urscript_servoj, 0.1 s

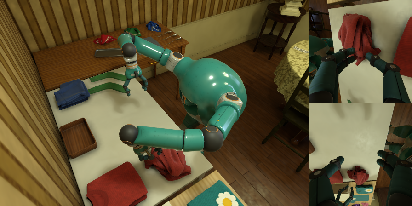R joints 135 77 -66 114 122 -96 -107, 420 -140 217, -1 17 -98, -100 -1 1, 80, tips 0 -49 145, 12 48 146, -12 48 147. L joints 136 61 -96 74 -54 109 43, 519 209 135, -42 4 -91, 91 2 -42, 24, tips 0 21 145, 12 -20 147, -12 -20 147. Torso joints 315. Base. Camera 764 636 958, -36 -61 -71, -86 51 -1
servoj([2.3594, 1.3446, -1.1501, 1.9952, 2.1372, -1.6713, -1.8603]) # right
rq_move(94) # right
set_thumb([0.000, -0.049, 0.145]) # right
set_index([0.012, 0.048, 0.146]) # right
set_middle([-0.012, 0.048, 0.147]) # right
servoj([2.3801, 1.0634, -1.6714, 1.2998, -0.9475, 1.8980, 0.7535]) # left
rq_move(207) # left
set_thumb([0.000, 0.021, 0.145]) # left
set_index([0.012, -0.020, 0.147]) # left
set_middle([-0.012, -0.020, 0.147]) # left
set_torso([0.315])
set_base([0.000, 0.000, 0.0000])

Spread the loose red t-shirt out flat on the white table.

servoj([2.3614, 1.3438, -1.1492, 1.9937, 2.1383, -1.6730, -1.8595]) # right
rq_move(93) # right
set_middle([-0.012, 0.048, 0.146]) # right
servoj([2.3430, 1.0699, -1.6854, 1.3097, -0.9068, 1.8890, 0.7462]) # left
rq_move(206) # left
set_thumb([0.000, 0.021, 0.146]) # left
set_index([0.012, -0.020, 0.146]) # left
set_middle([-0.012, -0.020, 0.146]) # left
